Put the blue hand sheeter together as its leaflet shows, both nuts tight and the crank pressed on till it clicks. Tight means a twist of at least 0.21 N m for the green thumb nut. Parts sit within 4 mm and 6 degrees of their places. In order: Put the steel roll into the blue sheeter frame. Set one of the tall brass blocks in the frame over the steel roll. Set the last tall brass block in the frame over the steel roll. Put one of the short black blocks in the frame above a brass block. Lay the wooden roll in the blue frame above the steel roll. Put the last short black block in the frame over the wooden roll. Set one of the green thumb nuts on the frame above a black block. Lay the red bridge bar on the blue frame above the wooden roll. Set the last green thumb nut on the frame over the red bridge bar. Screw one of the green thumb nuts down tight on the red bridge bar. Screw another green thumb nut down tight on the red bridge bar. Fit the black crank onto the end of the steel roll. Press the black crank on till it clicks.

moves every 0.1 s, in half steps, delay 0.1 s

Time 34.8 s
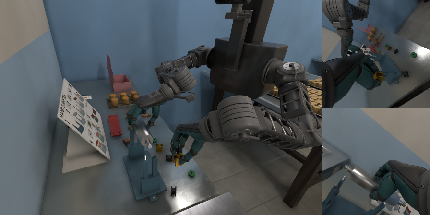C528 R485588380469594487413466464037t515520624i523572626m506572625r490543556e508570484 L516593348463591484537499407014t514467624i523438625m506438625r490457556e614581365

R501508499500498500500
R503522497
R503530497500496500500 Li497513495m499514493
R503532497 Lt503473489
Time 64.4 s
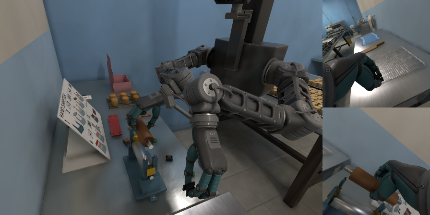C528 R485588379468594487414466463038t515520624i524573625m507573625r490543556e509570483 L519586319475596490463500593014t515468624i524438625m507438625r490457555e607570366

hold
hold
R503512500500502500500
R504524499501504501500
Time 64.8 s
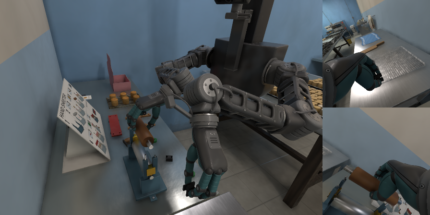C528 R486590378468594488413466464038t515520624i524573625m507573625r490543556e509571483 L519586319475596490463500593014t515468624i524438625m507438625r490457555e607570366

R507532499503504500500
R506534500503504500500
R503544500499504499500e503514500
R501554499496502499500
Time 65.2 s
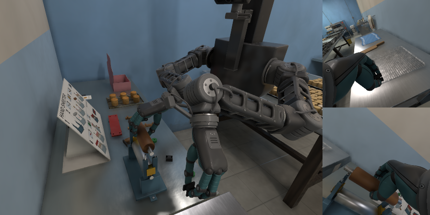C528 R487597378468594489412466466038t515520624i524573625m507573625r490543556e510574482 L519586319475596490463500593014t515468624i524438625m507438625r490457555e607570366

R499554499493500499500
R500548500494500497500
R499526504496500499500
R496512507
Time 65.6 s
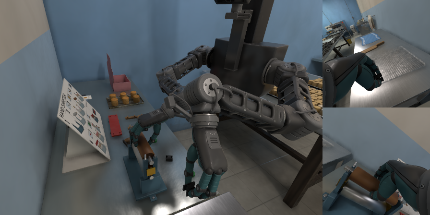C528 R487607378469594486412466467038t515520624i524573625m507573625r490543556e510579484 L519586319475596490463500593014t515468624i524438625m507438625r490457555e607570366

R496504504501500501500
R500508500504500501500
R501514496507500501500
R503518494507500501500
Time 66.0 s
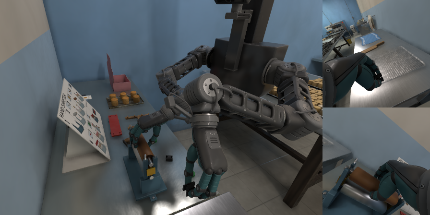C528 R486609379468594489412466466038t515520624i524573625m507573625r490543556e510579484 L519586319475596490463500593014t515468624i524438625m507438625r490457555e607570366

R501512496504500501500
Rt503524494i498489498r500501499
Lt503480493
hold
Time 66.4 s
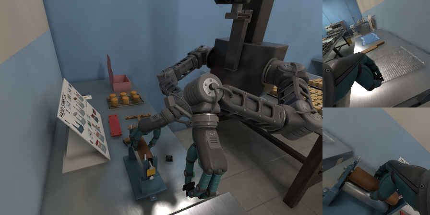C528 R487610378467594490412466466038t515520624i524573625m507573625r490543556e511580483 L519586319475596490463500593014t515468624i524438625m507438625r490457555e607570366

hold
hold
R500502500t502512498i499494499m499494499 Lt503478492i498511496m499511495
Rt500501500i500499500m500499500 Lm499512495
Rt500498500i500502500m500502500
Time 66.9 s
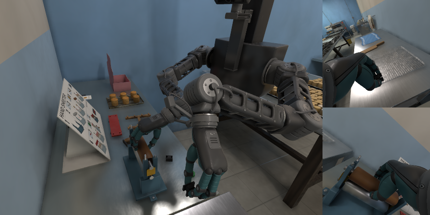C528 R487610378467594490412466466039t515520624i523573626m506574626r490544555e511580483 L519586319475596490463500593014t516468624i523438625m507439625r490457555e607570366

Rt500496500i500504500m500504500
Rt500491500i500509500m500509500r500499502 Lm499511495
Rr500499505
Rt500495500m500505500r500499506
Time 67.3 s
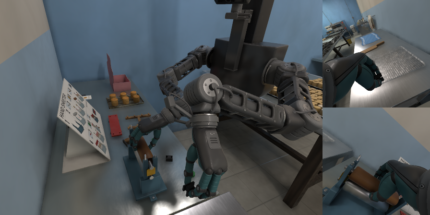C528 R487610378468594490412466466055t514512625i523581626m507582626r490543557e511580483 L519586319475596490463500593014t516468624i523438625m506439625r490457555e607570366

Ri500501500m500501500r500499505
Rt501501500r500499505
Rr500498504
R504486501
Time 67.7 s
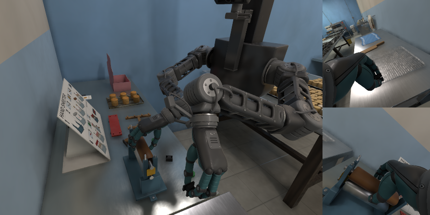C528 R487610378468594490412466466057t515511624i523582626m507583626r490541564e511580483 L519586319475596490463500593014t516468624i523438625m506439625r490457555e607570366

R513464504r500499502
R524456510503494500500 Lt501478491
R534472514507480499500
R539490517510470499500t500511500i500489500m500489500e473496529 L487502521
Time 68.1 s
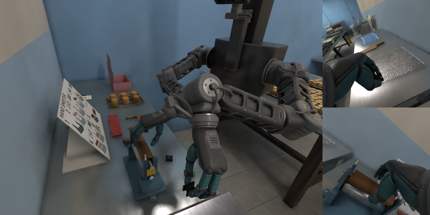C528 R491603380468594490415467460056t515511624i523582626m507583626r490540566e509578485 L519586318475596490463500593014t515468623i523438625m506439625r490457555e607570366

R541500519513466499500t500506499i500497499m500497499r500500499 L463508559
R535502519513468499500t500503500i500497500m500496500r499500500 L441512589e457502525
R527508516510472496500t500503500i500496500m500495500r499500500 L436512597
R521510513509476497500i500495500m500495500r500500501 L437510596
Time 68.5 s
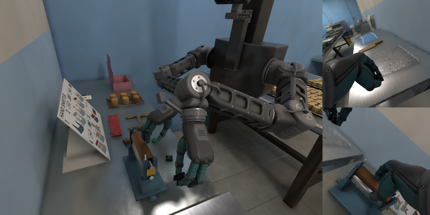C528 R498604383471595490425471441045t515517624i524577625m507577625r490540566e505578491 L511588331475596490463500593014t515468623i523438625m506439625r490457555e599570370

R520510511509478497500i500495500m500495500 L438512597
R520512514509476497500t500504499i500497499m500497499r501500500 L440512596
R518518516509472497500t501513497i499493499m499493498r500500497 L441512591
R518524519510470499500t500503500i500498500m500498500r500500499 L454508570
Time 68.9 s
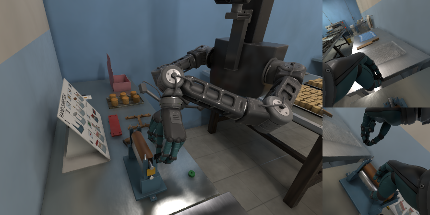C528 R502606386475596491436476427034t515522624i523571625m507571625r490540566e502580496 L499590351475596489463500593014t515468623i523438625m506439625r490457555e587571380

R517528520511470497500t500508499i500496500m500496499r500500498 L474504539e476490521
R517528520511468497500t499494501i501504500m500504501r500500502 L491502511
R517530517510468496500t499495501i500503500
R514534520511466497500
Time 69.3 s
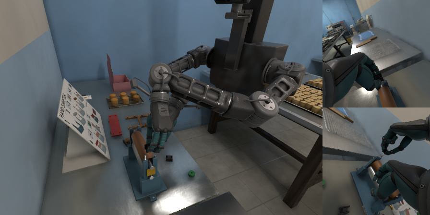C528 R506612390477597494454483413027t515527623i524569625m506569625r490540565e499582502 L494591359475596489463501593014t515468623i523438625m506439625r490457555e584570383

R514538523511466497500e487502530
R514538523511466497500
R514536523513466496500
R514536523513466496500
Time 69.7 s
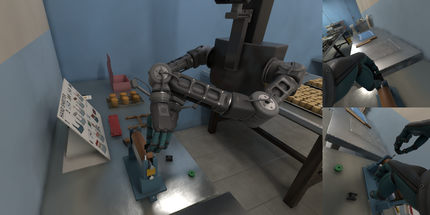C528 R510621396481598497479493402034t515522624i523571625m506571625r490540566e497582508 L494591359475596489463500593014t515468623i523438625m506439625r490457555e584570383

R514534520511466497500 Lt501478492i499511496
R510528516509474497500
R506516509506486497500
R501508504503494500500
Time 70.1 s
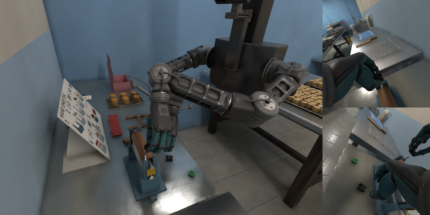C528 R512626399483599500497500400034t515522624i523571625m506571625r490540566e496583511 L494591359475596490463500593014t515468623i524439625m506439625r490457555e584570383

hold
R500500500500500500500
hold
hold
hold
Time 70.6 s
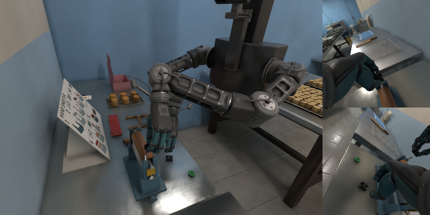C528 R512626399483599500498500400034t515522624i523571625m506571625r490540566e496583511 L494591359475596489463500593014t515468623i524439625m506439625r490457555e584570383

R504520496 L501510499
R509540492 L503522497500502497500
R513552490 L503534497
R510546493 L501536499
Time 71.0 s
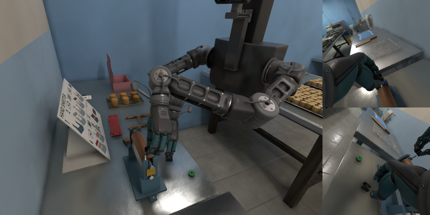C528 R514634398483599501498500400034t515522624i523571625m506571625r490540566e498586510 L494596358476597490463501593014t515468623i524439625m506439625r490457555e585572383

R504540496 L500532500
R501532499t500507500i500495500m500495500 L500528500
R500522500t500513500i500489500m500488500e501504499 L499524499
R500514500 L501524499
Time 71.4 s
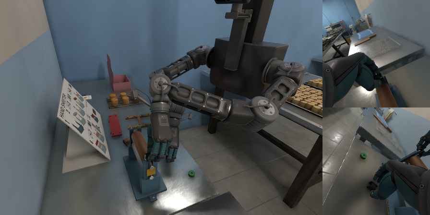C528 R514640397483599501498500400024t515528625i523567625m506567625r490540566e499589510 L494601358476597490464501593014t515468623i524439625m506439625r490457555e586575383

Rt500505500i500496500m500495500 L500514500
Rt501504499
Rt502514495i499495498m500495497r500500497 L501504499
Rt503523491i499490496m500490495
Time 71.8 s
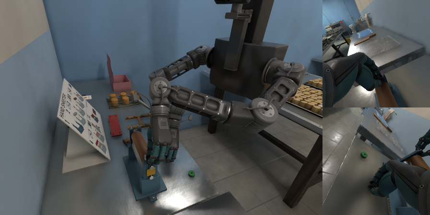C528 R514641397483599500498500400015t515533624i523563625m506563625r490540565e499589510 L494602358476596490464501593014t515468623i524439625m506439625r490457555e586576383

Rt503525490i498488496m499488494r500500497
Ri498487496m499487495r500500497
Rr500500497
Rr500500497
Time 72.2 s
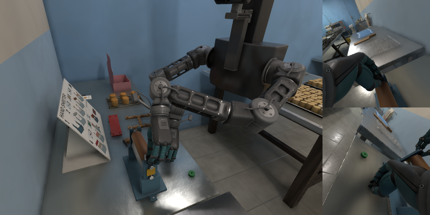C528 R514641397483599500498500400014t515533624i523563625m506562625r490540562e499589510 L494602358476596490464501593014t515468623i524439625m506439625r490457555e586576383

R494484500r500500497
R484456501500494500500
R469430503500488500500r500501497
R453414504500482500500
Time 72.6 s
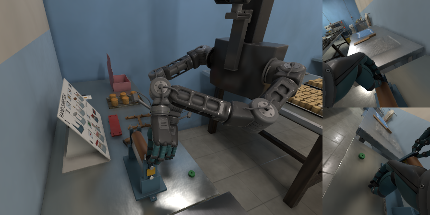C528 R511633398483599500502500400014t515533624i523563625m506562625r490540558e497585511 L494602358476596490464501593014t515468623i524439625m506439625r490457555e586576383

R443408505500480500500 Lt500488497i499505499m500506498
R442406504500480500500t502523491r500501499 Lt500501500i500501500m500501500
R443408505500480500500 Lt500502500i500498500m500498500
R445410507500478500500e487454501 Lt500504500i500496500m500496500
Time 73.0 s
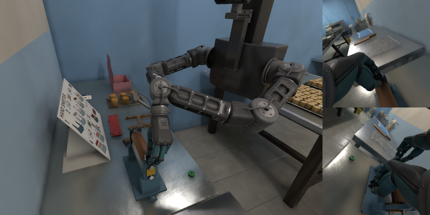C528 R499614398483598497517500401014t515533624i523562625m506562625r490542557e493576513 L494602358476596490464501593017t515470624i524438625m506438625r490457555e586576383

R445414507500480500500r500501499e490454499 L501494501t500501500i500499500m500499500
R448422504500482500500 L506474503499502499500t500502500i500498500m500497500
R442432504500482500500 L524478510500508494500t500510500i500491500m500489500r500502504
R422436506500478500500 L554512523501518490500t500510501i500490500r500501505
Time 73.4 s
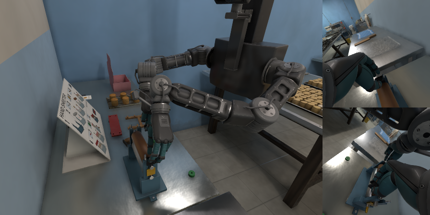C528 R487598399484598495531500405014t515533624i523562625m506562625r490543556e492568512 L496599359477597490466501594025t515473624i524434625m506433625r490457556e587575381

R428448506500482500500 L573548535502524487500i500491500r500500506e568542455
R459472504500490500500 L580558539502528484500r500501506
R487492501 L580558539503528483500r500501505
L579558537504526484500r500502504
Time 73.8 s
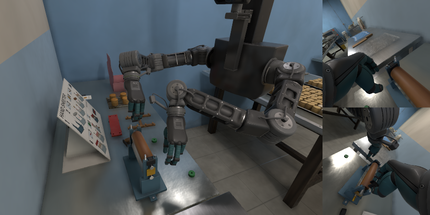C528 R478590400485599493539500408014t515533624i523562625m506562625r490543556e492565509 L512610367485599495484503599042t515481625i524425625m506425625r490459564e602584373

L577558539503526486500
R499500499500500500500 L579558537502526484500
L577556536502526484500e568520481
R500500500 L573554535503526486500e567514482
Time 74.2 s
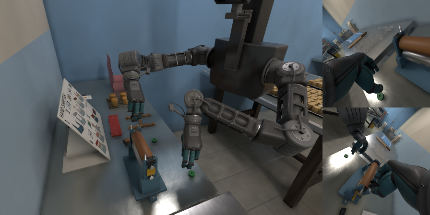C528 R477590400485599493539500408014t515533624i523562625m506562625r490543556e492565509 L529622374495600498503502600042t515481625i524425625m506425625r490460566e617591368

L556542529503520489500
L532526516503510492500
L511508506501504496500
hold
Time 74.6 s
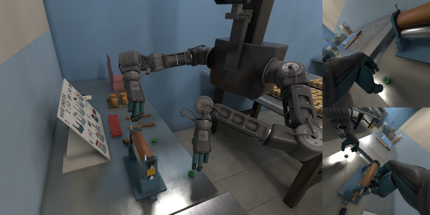C528 R477590400484599493539500408014t515533624i523562625m506562625r490543556e492565509 L538628378501600499513501599042t515481625i524425625m506425625r490460566e624592367

L500500500
hold
hold
Rt501523491i499488496
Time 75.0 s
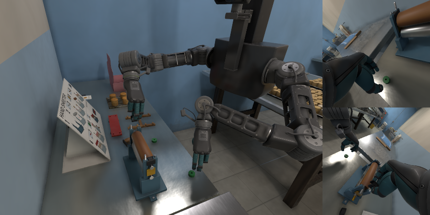C528 R477590400484599493539500408014t515533624i523562625m506562625r490543556e492565509 L538628378501600499513500599042t515481625i524425625m506425625r490460566e624592367

hold
R500508500501498501500 L496510499
R501520499501498504500 L492530494
R501532499501498504500 L487546493
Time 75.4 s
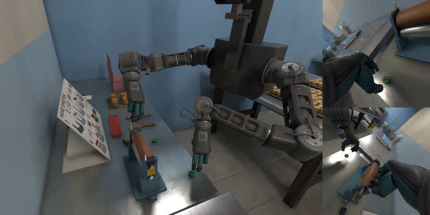C528 R477593400483598493540501408014t514533624i524562625m506562625r490543556e492565509 L536632378501600500513500599042t515481625i524425625m506425625r490460566e624593367

R501538501 L487550493
R499536501 L490546496
R499530501 L497538497
R500526500 L499526499t500487500i500511500m500512500
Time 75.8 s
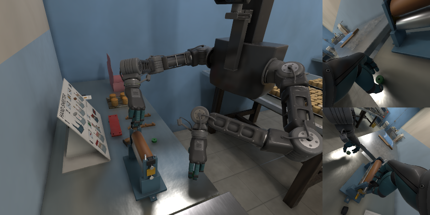C528 R477599400482598494540501409014t514533624i524562625m506562625r490543556e493569510 L535640377501600499513500599042t515481625i524425625m506425625r490460566e623596369

R500524500 L500518500
R499520501 L500510500i500511500m500511500
hold
Lt501495499i500501500m500503499
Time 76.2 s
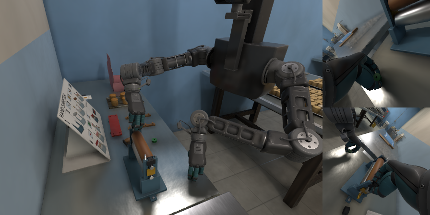C528 R477603400482598493540501409014t514533624i524562625m506562625r490543556e493571510 L535642377501600499513501599022t515472625i524435626m506436626r490460566e624597369

Lt502485495i499505498m500506497r500499498
Lt503476491i498509497m500510495r500500497
Lt502480493i499508497m500509496
Lt502478493i498511497m499512496r500500497
